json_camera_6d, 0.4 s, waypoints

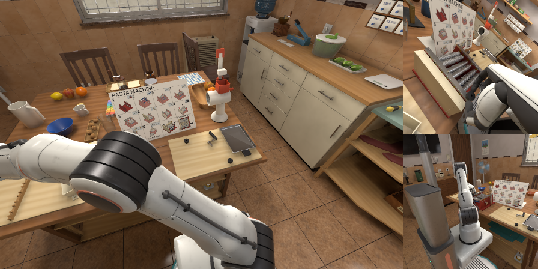R -421 174 650, 0 69 72, 79 -44 43, 17, tips 24 40 154, 24 92 156, 9 64 89, -14 61 80, -32 60 72. Base. Head -18 46. Camera 725, 0 -70 -72
{"arm": {"position": [-0.421, 0.174, 0.650], "rotation": [-0.618, -0.568, 0.543, 0.786, -0.444, 0.430], "gripper": 0.017, "thumb": [0.024, 0.040, 0.154], "index": [0.024, 0.092, 0.156], "middle": [0.009, 0.064, 0.089], "ring": [-0.014, 0.061, 0.080], "little": [-0.032, 0.060, 0.072]}, "base": [0.000, 0.000, 0.000], "head": [-0.308, 0.800]}

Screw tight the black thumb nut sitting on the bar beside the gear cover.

{"arm": {"position": [-0.424, 0.171, 0.652], "rotation": [-0.618, -0.567, 0.544, 0.786, -0.444, 0.430], "gripper": 0.017, "thumb": [0.024, 0.040, 0.154], "index": [0.024, 0.093, 0.156], "middle": [0.009, 0.062, 0.103], "ring": [-0.014, 0.059, 0.087], "little": [-0.030, 0.056, 0.079]}, "base": [0.000, 0.000, 0.000], "head": [-0.306, 0.801]}
